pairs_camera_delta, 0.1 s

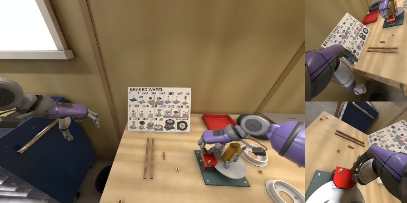R 256 234 480, 1 84 54, -93 -19 31, 4, tips 14 37 124, 24 58 125, 5 54 124, -10 41 60. L -263 112 390, 0 84 54, -73 38 -58, 75, tips 15 -2 125, 24 -92 126, 7 -92 126, -10 -40 66. Base. Head 1 33. Camera 1373, 0 -84 -54

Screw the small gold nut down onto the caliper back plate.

R: position x=-1 y=+0 z=-1 rotation rx=+0.0 ry=+17.8 rz=+12.0 grip=-4 thumb thumb_x=+3 thumb_y=+12 thumb_z=-4 index index_x=-2 index_y=-8 index_z=-3 middle middle_x=+0 middle_y=-4 middle_z=-1 ring ring_x=+0 ring_y=+1 ring_z=-2 | L: position x=+0 y=+0 z=+0 grip=-1 index index_x=+0 index_y=+0 index_z=+0 middle middle_x=+0 middle_y=+0 middle_z=+0 ring ring_x=+0 ring_y=+0 ring_z=-1 | base forward=+0 left=+0 turn_left=+0.0 | head pan=+0.1 tilt=-0.1
